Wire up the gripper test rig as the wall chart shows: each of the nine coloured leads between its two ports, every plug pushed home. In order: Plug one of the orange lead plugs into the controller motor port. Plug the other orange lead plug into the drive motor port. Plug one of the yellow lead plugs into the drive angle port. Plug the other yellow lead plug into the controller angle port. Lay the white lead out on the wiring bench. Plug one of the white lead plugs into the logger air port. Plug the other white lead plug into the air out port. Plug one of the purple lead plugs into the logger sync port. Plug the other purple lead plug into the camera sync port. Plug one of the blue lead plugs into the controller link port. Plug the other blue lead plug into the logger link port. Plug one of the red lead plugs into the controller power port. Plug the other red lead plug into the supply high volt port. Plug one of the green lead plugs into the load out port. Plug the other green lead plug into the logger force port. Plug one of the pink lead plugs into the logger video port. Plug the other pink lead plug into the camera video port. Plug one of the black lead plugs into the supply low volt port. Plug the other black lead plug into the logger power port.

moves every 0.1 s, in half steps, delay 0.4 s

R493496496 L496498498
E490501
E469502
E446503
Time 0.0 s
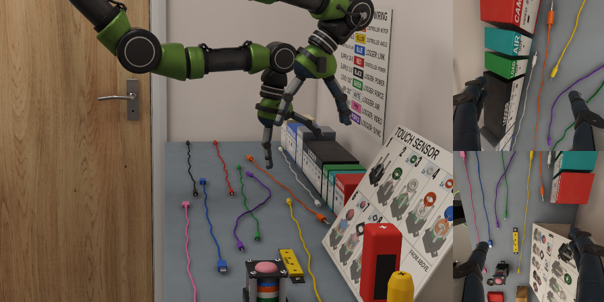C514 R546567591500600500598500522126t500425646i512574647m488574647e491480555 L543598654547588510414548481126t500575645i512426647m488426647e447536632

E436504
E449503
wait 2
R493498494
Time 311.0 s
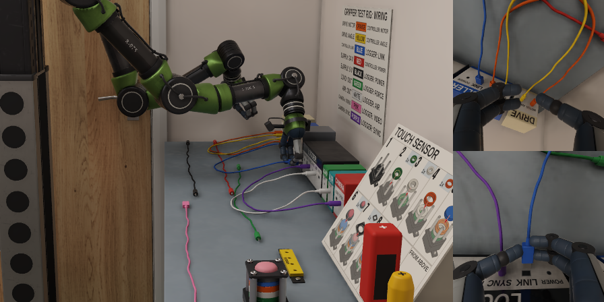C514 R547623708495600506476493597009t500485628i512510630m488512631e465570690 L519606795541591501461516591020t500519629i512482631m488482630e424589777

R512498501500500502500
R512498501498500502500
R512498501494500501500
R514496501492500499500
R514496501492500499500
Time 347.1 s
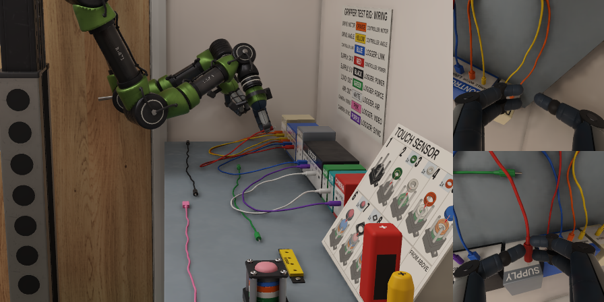C514 R532606741532593519488484598006t500488627i512510631m488511630e443584705 L513606811544590501457520588015t500516629i512485630m488484631e418589794

R542564506490488537500
R544560507493488535500t500509494i500492495m500492495
R544552505493490531500t500510493i500491494m500491494
R536536503497492522500t500512493i500490494m500490494
R530524502498496512500
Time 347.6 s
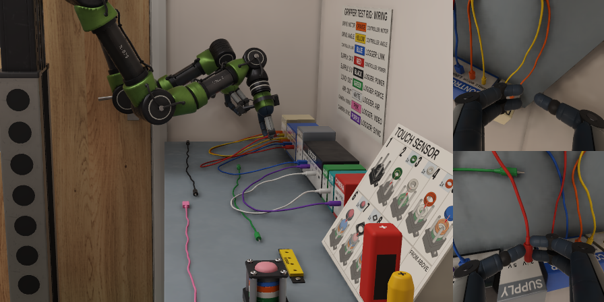C514 R536614741517597517486485598006t500488627i512510631m488511630e452578709 L513606811544590501457520588015t500516629i512485630m488484631e418589794

R520512501t500511493
R514506500t500510494i500491495m500491495
R508502499500500500500t500507496i500493496m500493496
hold
hold
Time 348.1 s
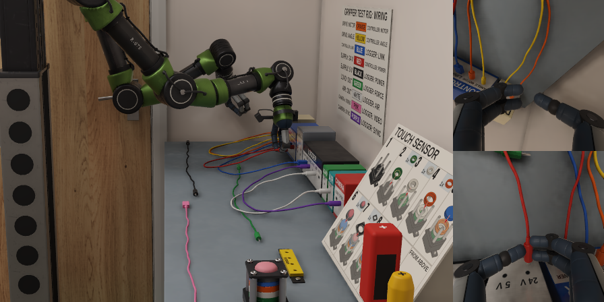C514 R543623742498599514483486597005t500488627i512510630m488511630e464568713 L513606811544590501457520588015t500516629i512485630m488484631e418589794

R498498500
hold
hold
hold
hold
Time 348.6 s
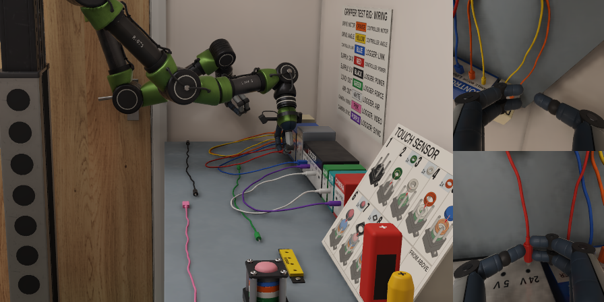C514 R545624742498599514483486597006t500488627i512510630m488511630e466567713 L513606811544590501457520588015t500516629i512485630m488484631e418589794

R502498498
R504498499
R508498499500498500500
R510500500
R512500500
R512498500
R514496500500500498500
R514498500
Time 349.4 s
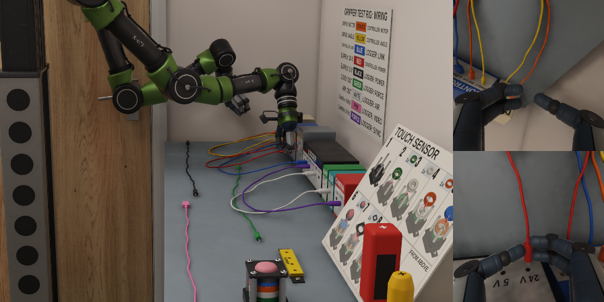C514 R546624742498599514482486597006t500488627i512510630m488511630e466567713 L513606811544590501457520588015t500516629i512485630m488484631e418589794

R514498500
R516496500t500509495
R518496501t500510494i500491495m500492496
R520496501t500511493i500490494m500491495
R520496501m500490495
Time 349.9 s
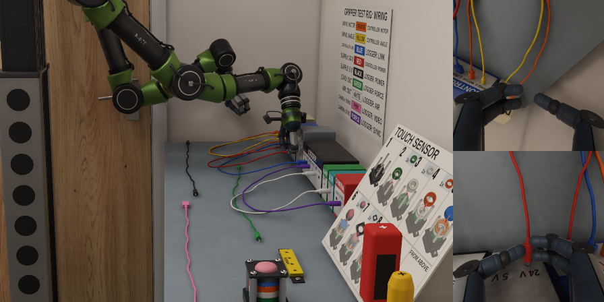C514 R549624743498599514482486597006t500488627i512510630m488511630e468564714 L513606811544590501457520588015t500516629i512485630m488484631e418589794

hold
R512496500i500489494
hold
hold
hold
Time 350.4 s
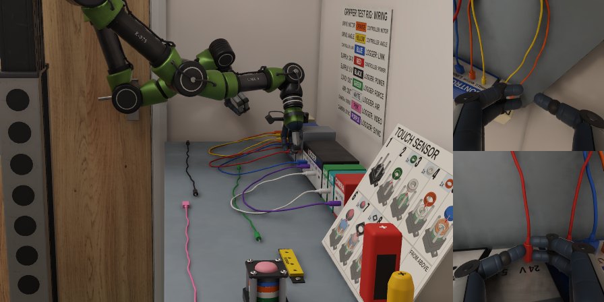C514 R551624743498599514482486597005t500488627i512510630m488510630e471562715 L513606811544590501457520588015t500516629i512485630m488484631e418589794

R504498499
R496498499
R492498499
R492498499
hold
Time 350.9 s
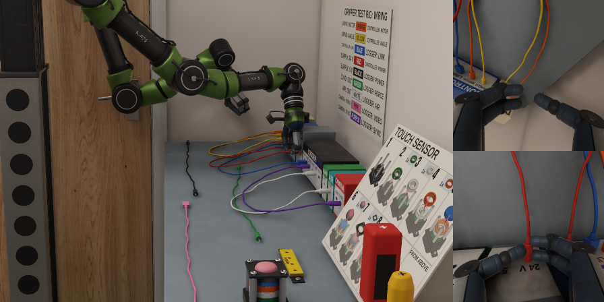C514 R551624743498599514482486597005t500488626i512510630m488510630e471561715 L513606811544590501457520588015t500516629i512485630m488484631e418589794

hold
Rt500510495i500491495m500491495
Rt500508496i500492496m500493496
R494500499t500509495i500491495m500491495
Rt500511494i500490495m500490495
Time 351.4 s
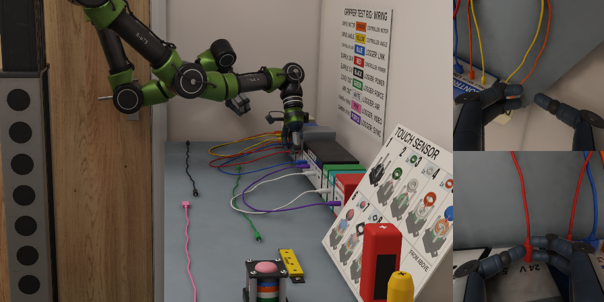C514 R550624743499599514482486597005t500488626i512510630m488510630e470563714 L513606811544590501457520588015t500516629i512485630m488484631e418589794

R494498499t500511493i500490494 Lt500503500i500497500m500498500
R492494499t500508496i500494496m500494496
R488486498t500499500i500501499m500501499
R474474498497500495500t500495502i500507500m500506500
R458460496495500491500t500494503i500507501m500507501
R442454495492500485500t500494502m500506501
R434454494491502480500t500497501m500503501
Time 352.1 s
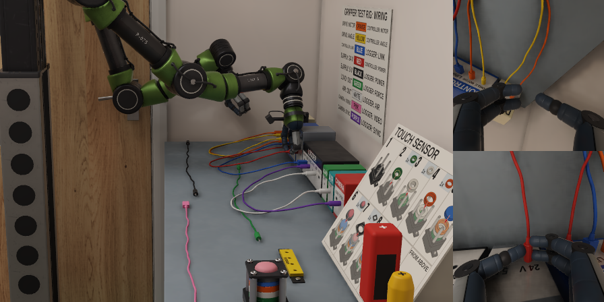C514 R550623743499599514482486597006t500488627i512510630m488511630e469563714 L513606811544590501457520588020t500519629i512482630m488483631e418589794

R438464495491502482500t500499500i500501500
R450474495494502485500
R468486495
hold
hold
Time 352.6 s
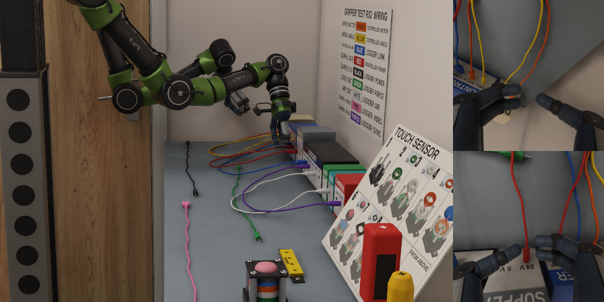C514 R540615742508599509481493598019t500481630i512517631m488517631e458573713 L513606811544590501457520588020t500519629i512482630m488482631e418589794

hold
hold
hold
R498492498498500500500e504490503 L498492500e502492500
R498480498e504478503 L498480500e502480500
R498462500e504462503 L498464500e502464500
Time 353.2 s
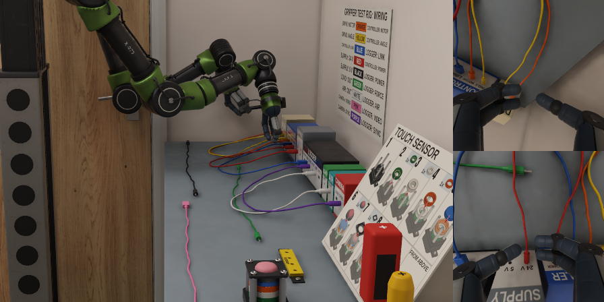C514 R537614742512599508481495598019t500482630i512517631m488517631e454576712 L513606811544590501457520588020t500519629i512482630m488482631e418589794

R498448500e504450501 L498448498e504452501
R498434500e504442503 L498434498e508444499
R498432498e504440501 L498430498e508442499
R498434498e504440501 L498434500e506442501
R498440498e504442501 L496440499e504442501
R498440500e504442501 L498442500e502444500
